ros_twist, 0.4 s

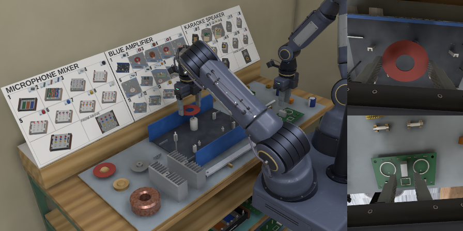R 367 -291 937, 0 0 -100, -1 -100 0, 31. L 578 55 975, -1 0 -100, -2 -100 0, 83. Base. Camera -377 949 1730, 65 -55 -51, -67 -74 -6

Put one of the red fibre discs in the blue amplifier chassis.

right_twist: {linear: {x: 0.000, y: -0.001, z: 0.000}, angular: {x: 0.00, y: 0.00, z: 0.00}}
right_gripper: {position: 0.031}
left_twist: {linear: {x: 0.007, y: -0.043, z: -0.106}, angular: {x: 0.00, y: 0.00, z: 0.00}}
left_gripper: {position: 0.073}
cmd_vel: {linear: {x: 0.000, y: 0.000}, angular: {z: 0.000}}
